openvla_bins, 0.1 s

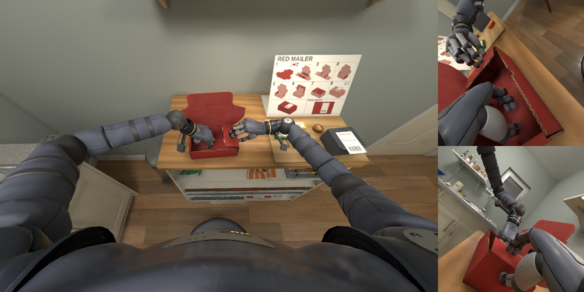R 75 -36 667, -71 36 60, -70 -33 -63, 41, tips 15 18 124, 24 75 126, 6 74 125, -10 40 66, -21 39 59. L -75 -6 715, -12 39 91, -99 2 -14, 24, tips 15 -26 125, 23 -64 123, 6 -68 125, -10 -40 66, -22 -39 60. Base. Head 0 57. Camera 1496, 0 -54 -84

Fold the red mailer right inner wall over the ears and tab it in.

127 129 129 129 138 121 104 128 128 128 128 128 128 128 128 128 128 128 128 128 128 128 128 128 128 128 128 128 111 128 128 128 128 128 128 128 128 128 128 128 128 128 128 128 128 128 128 128 128
